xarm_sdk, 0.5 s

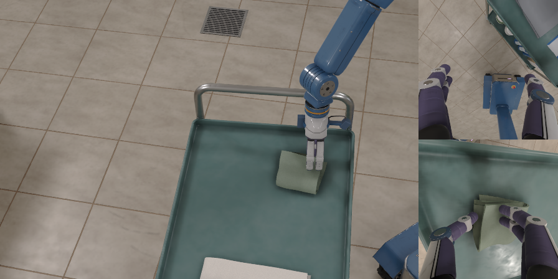R 551 -298 839, 14 17 -98, 59 78 22, 37, tips 0 -27 146, 12 27 147, -12 27 146. L 658 225 826, 0 0 -100, 0 -100 0, 126, tips 0 75 145, 12 -74 147, -12 -74 147. Camera 1274 558 2261, -29 -57 -77, -85 52 -7
right.set_servo_cartesian([551.0, -298.1, 839.4, 167.5, 0.6, 143.1])
right.set_gripper_position(251)
right.move_thumb(0.0, -27.3, 145.5)
right.move_index(11.5, 26.6, 146.6)
right.move_middle(-11.5, 27.3, 146.4)
left.set_servo_cartesian([658.5, 225.2, 825.8, 180.0, 0.2, 0.0])
left.set_gripper_position(850)
left.move_thumb(0.0, 75.2, 145.4)
left.move_index(11.5, -74.1, 146.5)
left.move_middle(-11.5, -74.1, 146.5)

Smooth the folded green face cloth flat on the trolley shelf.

right.set_servo_cartesian([547.6, -302.3, 838.8, 165.0, 0.6, 142.8])
right.set_gripper_position(73)
right.move_thumb(0.0, -13.0, 142.0)
right.move_index(11.5, 15.3, 144.8)
right.move_middle(-11.5, 14.5, 143.9)
left.set_servo_cartesian([658.6, 225.0, 825.7, 180.0, 0.1, 0.0])
